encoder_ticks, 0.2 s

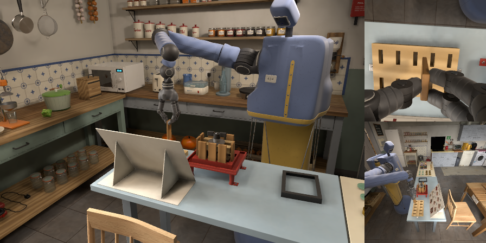R joints 134 67 -133 125 -80 12 43, 582 -458 1047, 1 0 -100, -18 98 -1, 3, tips 0 -14 176, 15 12 177, -15 12 178. Torso joints 711. Base. Camera 1665 416 1520, -76 -55 -33, -58 81 -3
3576,2807,538,3468,1138,2180,2532,3,0,-14,176,15,12,177,-15,12,178,711,0,0,2048

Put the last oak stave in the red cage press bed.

3585,2758,573,3515,1149,2225,2625,0,0,13,161,15,-9,167,-15,-10,167,710,0,0,2048
